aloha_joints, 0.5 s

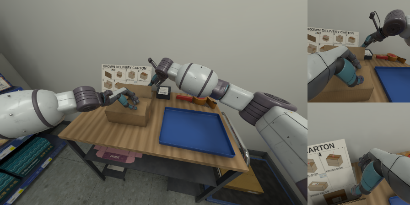R joints 103 32 -72 90 44 -73 110, 924 -39 159, 27 52 -81, 77 -62 -14, 83, tips 22 6 153, 30 109 155, 6 109 154. L joints 107 62 -88 123 48 -34 87, 699 78 158, 8 -65 -76, -98 7 -16, 27, tips 21 -34 153, 30 -82 155, 6 -81 154. Torso joints 430. Base. Camera 225 -5 536, 79 -4 -61, -6 -100 0
[1.876, 1.074, -1.537, 2.144, 0.841, -0.588, 1.527, 0.23, 0.021, -0.034, 0.153, 0.030, -0.082, 0.155, 0.006, -0.081, 0.154, 1.805, 0.555, -1.261, 1.578, 0.760, -1.283, 1.928, 0.69, 0.022, 0.006, 0.153, 0.030, 0.109, 0.155, 0.006, 0.109, 0.154, 0.430, 0.000, 0.000, 0.000]

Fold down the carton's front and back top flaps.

[1.861, 1.064, -1.540, 2.129, 0.829, -0.581, 1.529, 0.24, 0.022, -0.034, 0.153, 0.030, -0.082, 0.154, 0.006, -0.084, 0.156, 1.803, 0.598, -1.257, 1.701, 0.792, -1.297, 1.911, 0.68, 0.022, 0.007, 0.153, 0.030, 0.108, 0.155, 0.006, 0.108, 0.154, 0.431, 0.000, 0.000, 0.000]
